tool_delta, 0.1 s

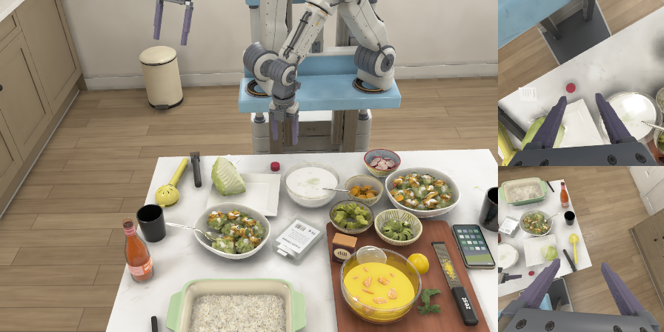R -262 570 1336, -24 90 -36, -91 -7 42, 80. L 60 901 1278, 2 100 8, 90 2 -43, 56. Camera 1035, -4 62 79, 100 6 0

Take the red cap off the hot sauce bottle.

R500500500 L497477521498492515500
